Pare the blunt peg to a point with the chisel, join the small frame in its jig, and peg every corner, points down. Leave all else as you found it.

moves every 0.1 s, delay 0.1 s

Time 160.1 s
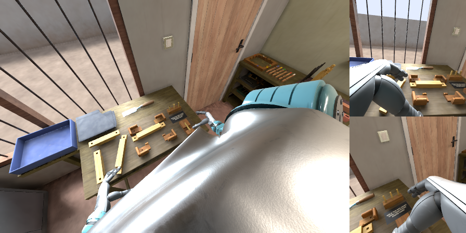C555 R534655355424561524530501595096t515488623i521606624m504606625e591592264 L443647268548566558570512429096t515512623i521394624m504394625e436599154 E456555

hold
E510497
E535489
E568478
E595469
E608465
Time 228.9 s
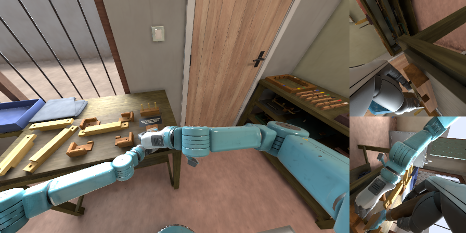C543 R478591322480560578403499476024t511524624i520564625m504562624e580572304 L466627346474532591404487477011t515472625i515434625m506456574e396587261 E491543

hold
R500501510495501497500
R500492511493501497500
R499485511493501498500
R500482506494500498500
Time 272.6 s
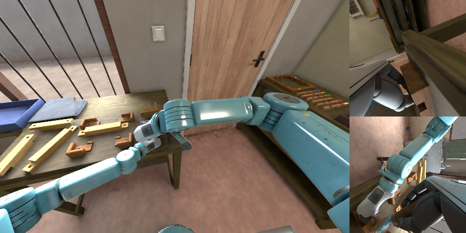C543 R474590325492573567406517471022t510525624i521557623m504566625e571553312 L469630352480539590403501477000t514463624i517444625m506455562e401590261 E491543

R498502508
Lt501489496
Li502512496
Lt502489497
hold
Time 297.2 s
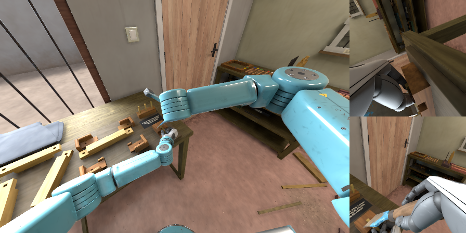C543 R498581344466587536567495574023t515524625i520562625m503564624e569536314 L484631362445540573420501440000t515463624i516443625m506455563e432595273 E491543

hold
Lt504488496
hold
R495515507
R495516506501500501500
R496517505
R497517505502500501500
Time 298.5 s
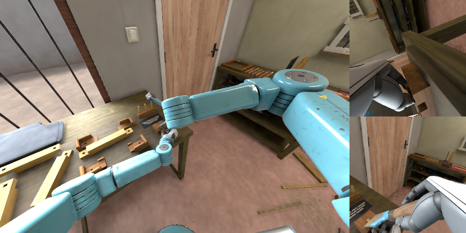C543 R499583343464585538566494574023t515524625i520562625m503564624e570538314 L484631362445540573420501440000t515463624i516443625m506455563e433595273 E491543

R499518502503500503500
R498518502503501503500
R498515502503501502500
R501512499502500501500
hold
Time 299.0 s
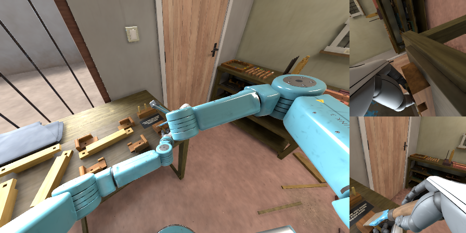C543 R500586341460581543567494574024t515525625i521562625m503564625e572541313 L485630361445540573420501440000t515463624i516443625m506455563e433595272 E491543

hold
R498507503 L500505499
hold
hold
R497498505497500497500
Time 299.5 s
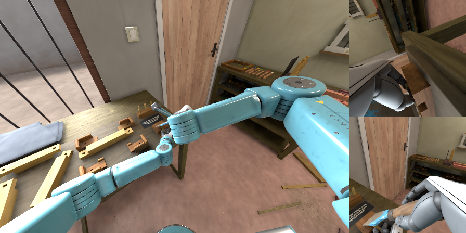C543 R500587340459580544567493574024t515524625i521562625m503564625e573542313 L484630361445540573420501440000t515463624i516443625m506455563e433595272 E491543

R496490506495500496500e494487501
R501488499494500495500
R508492491495500496500
R507502492 Lt504487495i502514495
R501510500
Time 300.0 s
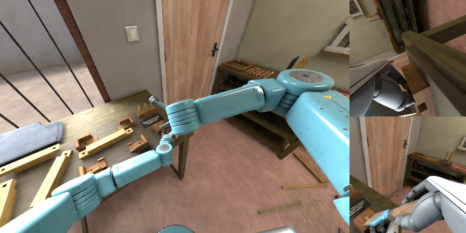C543 R502583339464585538567495574024t516525625i521563625m503565625e572537312 L485630361445540573420501440000t515463624i516443625m506455563e433595272 E491543

R495512506
R493512509500500500500
R494514509502500502500
R495518507503500503500
R498514503503500502500
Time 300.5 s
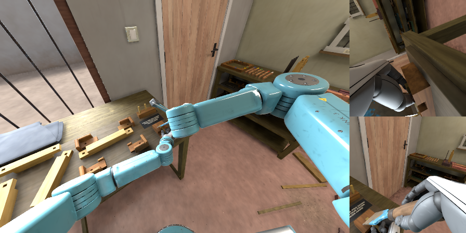C543 R501585340461583541567494574023t516525625i521562625m503564625e572540313 L485630361445540573420501440000t515463623i516443625m506455563e433595272 E491543

R498509503
R496499506498500498500
R496490506495500497500e495488501
R501489499495501496500
R507492491496501496500
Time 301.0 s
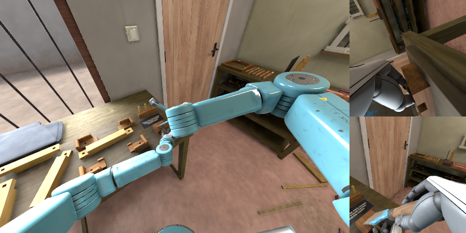C543 R500584341462583540567495574024t516525625i521563625m503565625e572539312 L485630360445540573420501440000t515463623i516444625m506455563e433594272 E491543

R506501493
R501509500
R496511506500500500500
R493511510501500501500
R493514509502500502500
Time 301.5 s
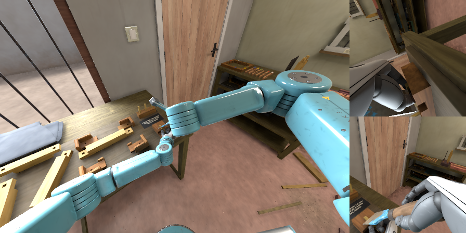C543 R501584339464585539567494574023t516525625i521562625m503564624e572538313 L484630361445540573420501440000t515463623i516443625m506455563e432595273 E491543

R495517507503500503500
R497514504503500502500
R498511503502500501500
hold
hold
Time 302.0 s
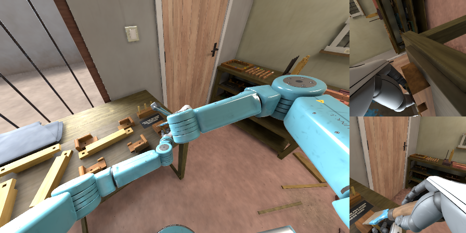C543 R500586340460581544567493574023t516525625i521562625m503564625e572541313 L485630361445540573420501440000t515463623i516443625m506455563e433595272 E491543

Lt503488496i502513495
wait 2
R496497505497500498500
R496489506495500496500e494487500
R501487500495500496500e499486500
R507491491496500497500e503491499
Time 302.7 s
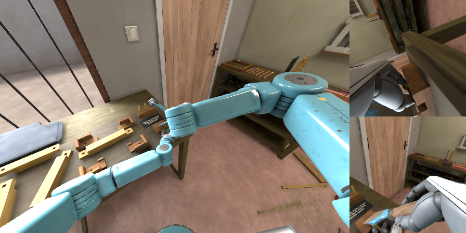C543 R500584341463584540567494574024t516525625i521563625m503564625e572540312 L485630360445541573420501440000t515463624i516444625m506455563e433595272 E491543

R506502492e503500500
R501509500e499504500 Lt504486496i503514495
R496511506
R493511510501500501500
R493514509503500502500 Lt503488496i502514495
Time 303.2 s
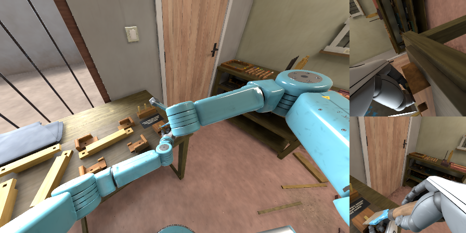C543 R501584339464585539567495574023t515525625i521562625m503564624e572538313 L484630361445540573420501440000t516463624i517443626m506455563e432595273 E491543

R495517507504500503500 Lt502490497i501512495
R498513503503500502500 Lt502492497i500510496
R498508503501500501500 Li501509497
R497498505498500499500 Lt503492498
R496490506496500497500 Lt503490497i501510496
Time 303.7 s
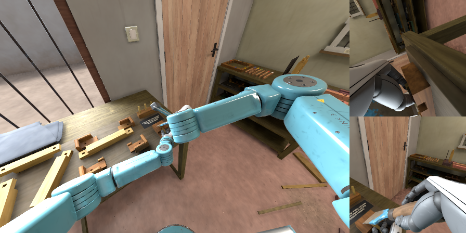C543 R500586340460581543567494574023t516525625i521562625m503564625e572541313 L485630361445540573420501440000t515463624i516443625m506455563e433595272 E491543

R501488499495500496500 Li502511496
R507491491496500497500
R506501493e502497499
R501510500e499502500 Lt504489496i502511496
R495511506501500500500
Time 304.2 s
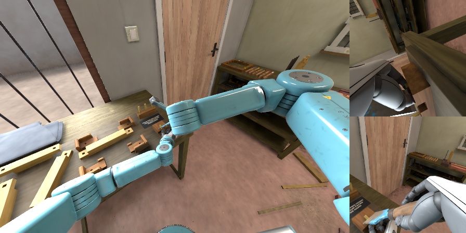C543 R502584338464585538567495574023t516525625i521562625m503564625e572538313 L485630361445540573420501440000t515464624i516443625m506455563e433595272 E491543

R493511510501500501500
R494514510502500502500 Li502512495
R496516506504500503500
R498513502504500503500 Lt503488496i502513495
R498508503 Lt504486495i503515494
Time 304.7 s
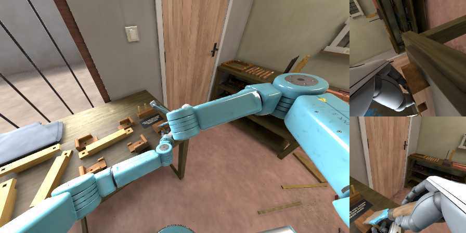C543 R500586340461582542567494574023t515525625i521562625m503564624e572540313 L485630361445540573420501440000t515463624i516443625m506455563e433595272 E491543

R496498505498500499500 Lt504484494i503517493
R496489506496500497500
R501488499495500496500
R507491491496500497500e502490499
R506501493
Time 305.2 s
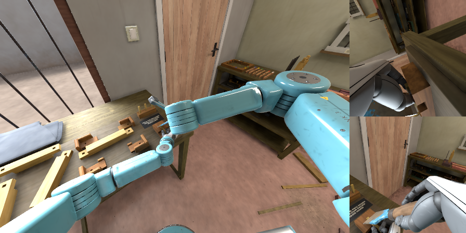C543 R500584340463584539566495575024t516525625i521562625m503564625e572538312 L485630360445541573420501440000t515463624i516444625m506455563e433595272 E491543

R501510500
R496511506501500500500
R493511510501500501500
R493513509503500502500
R496515506504501503500
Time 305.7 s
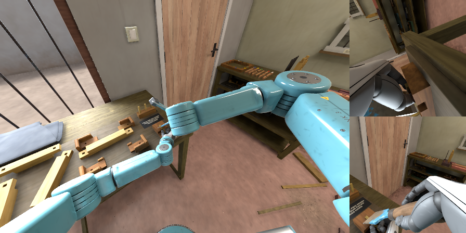C543 R500585340463584539566495575023t515525625i521562625m503564624e572538313 L484630361445540573420501440000t515463624i516444625m506455563e433595272 E491543

R498512502503501502500
R499508503501500501500
R497498505499500499500
R496490505497500497500
R502491496e500490500
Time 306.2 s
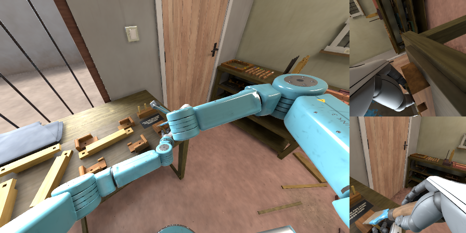C543 R500585340461582541567494574023t515525625i521562625m503564625e572540312 L485630361445540573420501440000t515463624i516444625m506455563e433595272 E491543

R511495486499500499500e507493498
R511498487
hold
hold
R500499501
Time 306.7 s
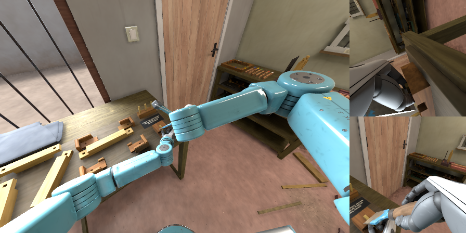C543 R503584337463584539567494574023t515525625i520562625m503564625e574538312 L485631361445540573420501440000t515463624i516444625m506455563e433595272 E491543

hold
L499504499t502492497i502508497
L499502499t500499500i500500501
L499501499t500501500i500499500
Lt500502500i500499500
L500500500t500502500i500499499
L500499499t500503500i499498500
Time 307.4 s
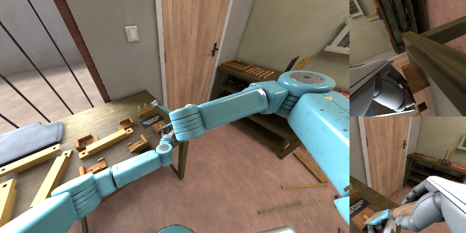C543 R503584337463584539567495574023t515525625i520562625m503564625e574538312 L485630360445541573420500440001t515465624i516441626m506455563e433595272 E491543

L501496497t500507500i499492499m500502503
L502493494t500507501i499490500m500501504
L501490489500499498500i500493500m500501508
L499489483500499495500t500503500i500498500
L496488478500498491500i500501500m500499504
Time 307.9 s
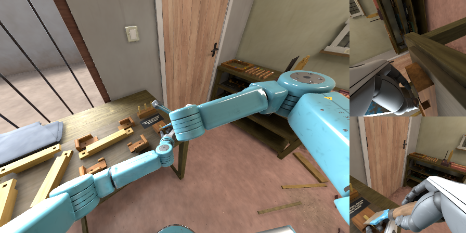C543 R503584337463584539567495574023t515525625i520562625m503564625e574538312 L485628358445542573420501439013t515472624i515432625m506456568e431595271 E491543

L492487475500497487500t500501500m500500502
L487487476500496485500m500500502e476507485
L483488479500496483500
L482489484500496481500m500500502
L484490487500496481500
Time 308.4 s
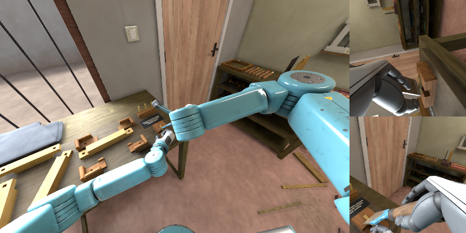C543 R503584337463584539567495574023t516525625i520562625m503564625e574538312 L481622346453554570426519436014t515474624i515432625m507457573e420598264 E491543

L487492491500495481500
L489494494499495481500
L492496497499496481500
L494497499500496481500
L495497500500496481500e495503489
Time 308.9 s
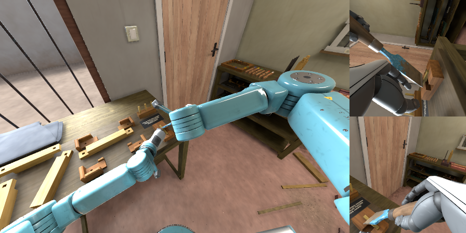C543 R503584337463584539567495574023t515525625i520562625m503564625e574538312 L475618341470569566442542430014t515474624i515433625m507457574e412601255 E491543

L494498500500495481500e495503489
L494498500500495481500
L495498499500496481500
L495498499500496481500
Rt501524493m501493498 L494499500500496481500
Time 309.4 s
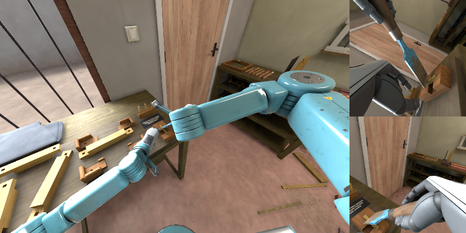C543 R503584337463584539567495574023t516525625i520562625m503564625e574538312 L473617341490576564465558426014t515474624i515433625m507457574e410603248 E491543

L495499501500496481500
L496500501500496481500
L497501502500496481500
L499502504499496481500e507506491
L500503506499495481500e510507493
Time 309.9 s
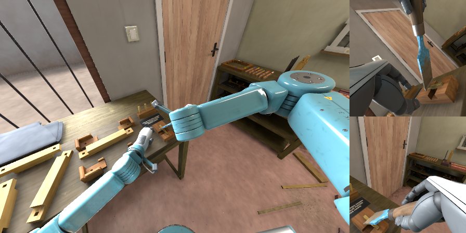C543 R503584337463584539567494574024t515525625i520562625m504564625e574538312 L471617342512576564492565424014t515474624i515433625m507457574e412607241 E491543

L501504507500495481500
L501504507500496481500
L501504507500496481500
L501505507500496481500
L502505506500495481500
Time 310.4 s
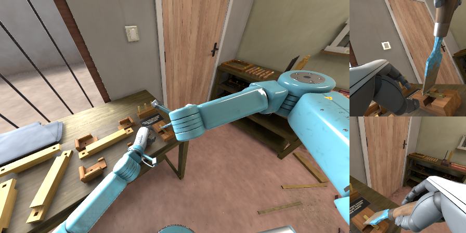C543 R503584337463584539567494574024t515525625i521562625m504564625e574538312 L472618345533569565521562424014t515474624i515433625m507457574e419611237 E491543

L502505507500495481500
L502505507500496481500
L502505506500496482500
L501504505499496484500
L501504504499497488500
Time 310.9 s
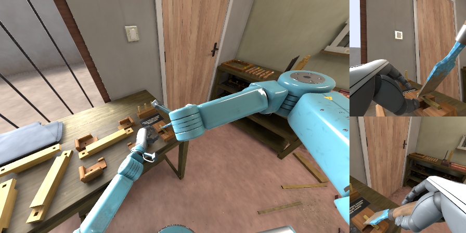C543 R503584337463584539567494574023t515525625i521562625m504564625e574538312 L474621349549555568546550426014t515474624i515433625m507457574e431614233 E491543

L501502503500498492500
L501501502500499495500
hold
hold
hold
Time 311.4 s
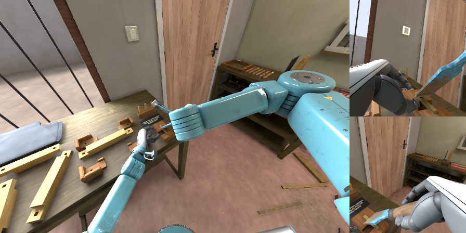C543 R503584337463584539567494574024t515525625i521562625m504564625e574538312 L474621350554548569555542427014t515474624i515433625m507457574e437615232 E491543

R503503497502499503500m501492497
R506507494503498506500
R508510492505499506500
R506510492506500505500
R505510493506500505500
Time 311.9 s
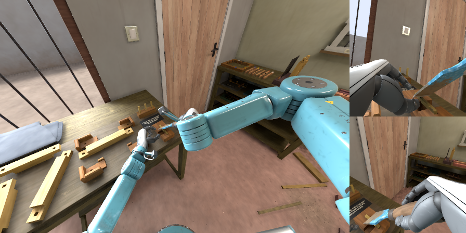C543 R505587334457580543566495575024t515525625i521562625m504564625e577541311 L474621350554548569555542427014t515474624i515433625m507457574e436615232 E491543

R505509494505500504500
R503506496503500503500
R501502498
hold
hold
R503503498502500501500
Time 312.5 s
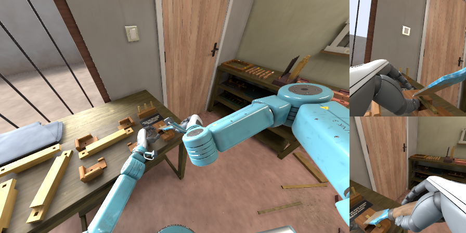C543 R506590332453575547566494575024t515525625i521562625m504564625e579545310 L474621350554548569555542427014t515474624i515433625m507457574e437615232 E491543

R506506496504500502500
R507507494505500503500e507515496
R506507494504500504500e507518495 Le498499501
R505508494504500504500e506519494
R505508494504500503500e505516495
